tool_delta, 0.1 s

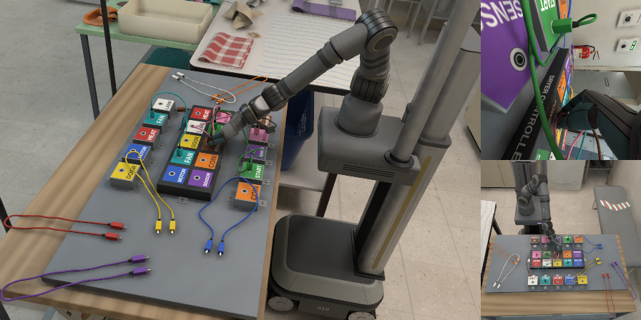R -13 718 953, -61 73 30, -51 -9 -85, 0, tips 7 43 103, 12 61 105, 5 39 53. Base. Camera 780, 6 63 77, 100 -9 0

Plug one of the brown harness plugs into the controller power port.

R502499503496502493501t510526487i505475492m500499500 B500500500
